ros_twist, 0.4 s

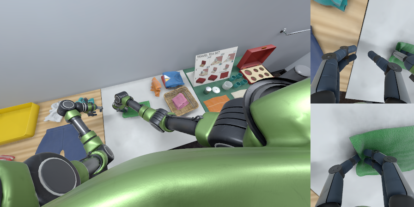R 511 158 800, 0 -11 -99, -6 -99 11, 6, tips 0 -11 146, 12 12 147, -12 12 147. L 504 338 907, 14 0 -99, 18 -98 3, 26, tips 0 22 146, 12 -21 147, -12 -21 147. Base. Camera 92 -15 1682, 42 -12 -90, -27 -96 0

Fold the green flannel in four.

right_twist: {linear: {x: -0.002, y: -0.006, z: -0.002}, angular: {x: 0.00, y: 0.00, z: 0.00}}
right_gripper: {position: 0.000}
right_thumb: {thumb_x: 0.000, thumb_y: -0.001, thumb_z: 0.000}
right_index: {index_x: 0.000, index_y: 0.003, index_z: -0.001}
right_middle: {middle_x: 0.000, middle_y: -0.011, middle_z: 0.001}
left_twist: {linear: {x: 0.000, y: 0.000, z: 0.000}, angular: {x: 0.00, y: 0.00, z: 0.00}}
left_gripper: {position: 0.026}
left_thumb: {thumb_x: 0.000, thumb_y: 0.000, thumb_z: 0.000}
left_index: {index_x: 0.000, index_y: 0.000, index_z: 0.000}
left_middle: {middle_x: 0.000, middle_y: 0.000, middle_z: 0.000}
cmd_vel: {linear: {x: 0.000, y: 0.000}, angular: {z: 0.000}}
